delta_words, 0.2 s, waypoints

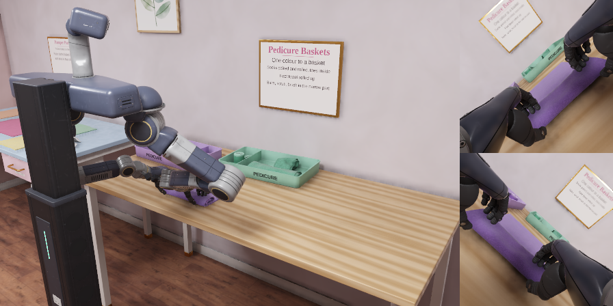R -151 718 1553, 21 93 32, 42 -38 82, 34, tips 15 22 124, 21 72 125, 4 71 125, -12 72 121, -28 74 109. L -279 718 1652, 26 92 28, -69 38 -61, 35, tips 15 -22 125, 21 -72 125, 4 -72 126, -12 -72 121, -28 -74 109. Base. Camera 751, -1 32 95, 100 2 0

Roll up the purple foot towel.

R down 6 tipright 1 close 1t500500500i500500500m500500500r500500500l500500500 L right 1 down 5 tipaway 0 close 1t500500500i500500501m500500500l500500500 B500500500
